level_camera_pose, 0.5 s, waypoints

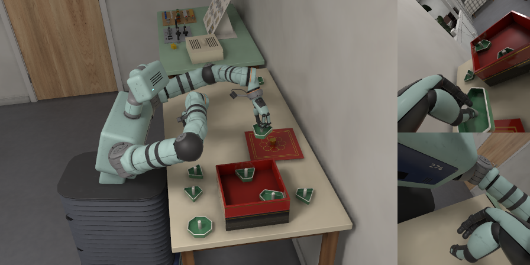R -113 956 1397, 1 100 0, -39 0 92, 22, tips 13 22 104, 18 56 105, 3 57 105. L 182 937 1361, 0 100 0, -55 0 83, 4, tips 12 -29 104, 17 -44 105, 3 -47 105. Base. Camera 1924, -4 57 82, 100 7 0
R472739599501600500461500592022t500500500i500500500m500500500 L545734590500600500445500583004t500500500i500500500m500500500 B500500500

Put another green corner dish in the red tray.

L545734590500600500445500583000t499493498i501501499m501506497 B525526351
